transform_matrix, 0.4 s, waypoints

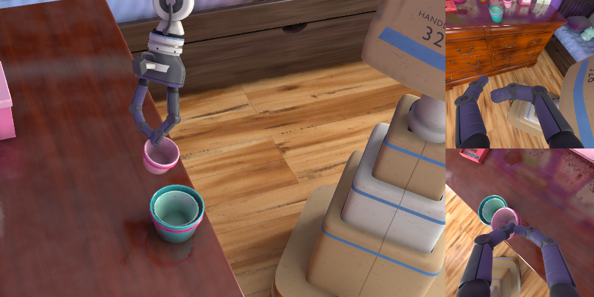R 591 -483 132, 56 11 -82, -10 -97 -21, 0, tips 0 -15 148, 0 -3 138. L 323 92 231, 19 -77 -60, -89 -39 22, 20, tips 0 -28 103, 0 -65 147. Camera 1360 -111 1023, -66 -20 -73, -39 92 10
right matrix: 0.819 -0.104 0.565 0.591 -0.201 -0.973 0.112 -0.483 0.538 -0.205 -0.817 0.132; gripper: 0.000; thumb: 0.000 -0.015 0.148; index: 0.000 -0.003 0.138
left matrix: 0.409 -0.893 0.186 0.323 -0.498 -0.389 -0.775 0.092 0.764 0.225 -0.604 0.231; gripper: 0.020; thumb: 0.000 -0.028 0.103; index: 0.000 -0.065 0.147

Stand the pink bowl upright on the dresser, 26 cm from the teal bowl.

right matrix: 0.812 -0.147 0.565 0.553 -0.241 -0.966 0.096 -0.518 0.532 -0.214 -0.819 0.119; thumb: 0.000 -0.004 0.144; index: 0.000 -0.010 0.133
left matrix: 0.409 -0.893 0.187 0.323 -0.498 -0.390 -0.775 0.092 0.765 0.224 -0.604 0.231
